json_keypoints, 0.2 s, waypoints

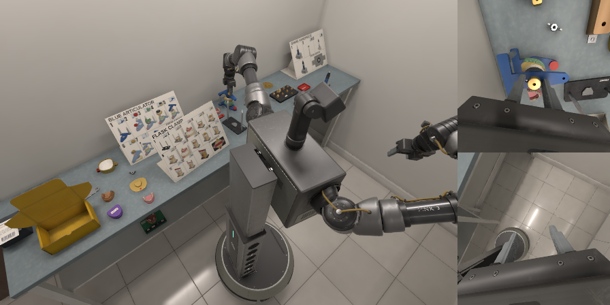R 519 -135 354, 23 34 -91, 82 -57 0, 62. L 195 862 121, 0 0 -100, -5 -100 0, 34. Base. Camera -388 -414 1102, 27 59 -76, 91 -41 0
{"right": {"points": [490.9, -175.0, 463.8, 485.3, -111.3, 354.3, 552.5, -158.2, 354.2]}, "left": {"points": [194.4, 861.8, 240.7, 193.2, 834.6, 120.7, 196.1, 888.9, 120.7]}, "base": [0.0, 0.0, 0.000]}

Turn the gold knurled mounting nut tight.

{"right": {"points": [491.1, -175.2, 463.7, 485.4, -111.5, 354.2, 552.6, -158.4, 354.1]}, "left": {"points": [194.5, 861.9, 241.4, 198.0, 835.0, 121.4, 191.5, 888.9, 121.5]}, "base": [0.1, 0.0, 0.000]}
